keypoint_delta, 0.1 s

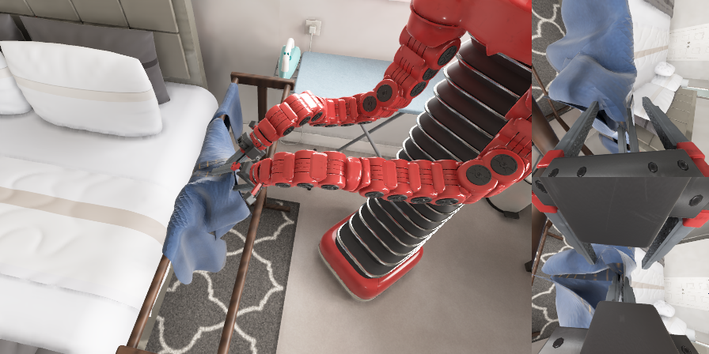R -128 791 557, -74 58 -35, -65 -74 14, 5. L -119 783 517, -71 64 30, -63 -76 15, 80. Camera 1958, 0 83 56, 100 0 0

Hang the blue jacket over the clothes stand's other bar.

R501499500496497501502504499 L480519506498499498498500500
